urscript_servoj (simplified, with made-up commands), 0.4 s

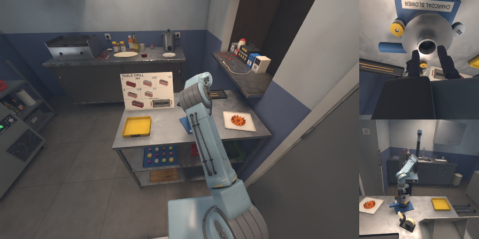R joints -18 56 -44 68 14 83 96, 697 -33 1031, 0 0 -100, -56 83 0, 34. Torso joints 590. Base. Head -6 44. Camera 22 177 1581, 71 -7 -70, -10 -100 0
servoj([-0.3130, 0.9798, -0.7754, 1.1863, 0.2435, 1.4508, 1.6787])
rq_move(134)
set_torso([0.590])
set_base([0.000, 0.000, 0.0000])
set_head([-0.0981, 0.7722])

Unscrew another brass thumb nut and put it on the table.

servoj([-0.2852, 1.1722, -0.9491, 0.8213, 0.3274, 1.7303, 2.4068])
